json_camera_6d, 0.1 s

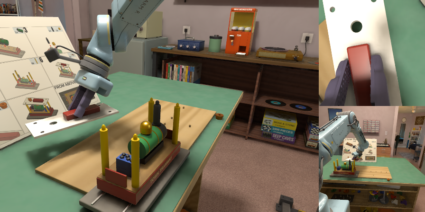R -195 4 540, -44 90 -7, -64 -26 73, 27. Camera 295, 4 -93 -36
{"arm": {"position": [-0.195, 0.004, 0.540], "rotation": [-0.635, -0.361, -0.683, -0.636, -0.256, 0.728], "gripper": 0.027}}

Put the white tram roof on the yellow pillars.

{"arm": {"position": [-0.189, -0.021, 0.526], "rotation": [-0.498, -0.233, -0.835, -0.767, -0.330, 0.550], "gripper": 0.016}}
